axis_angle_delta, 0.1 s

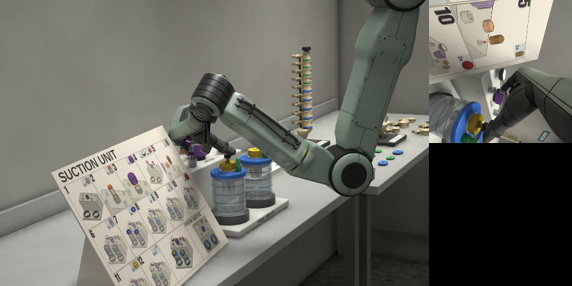R 512 38 193, -11 -77 -63, 99 -15 1, 75, tips 20 -11 148, 20 112 152, 8 54 76, -13 52 67. Base. Camera -106 1564 568, 35 -91 -22, -93 -35 -4

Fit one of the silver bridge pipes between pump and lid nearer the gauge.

position: 0.0 0.1 -0.7; rotation: -0.01 0.00 -1.00 0.5; gripper: 6.0; thumb: 0.0 1.8 0.3; index: 0.0 -0.9 0.1; middle: 0.0 0.0 0.1; ring: 0.0 0.0 0.0
base: 0.0 0.0 0.0
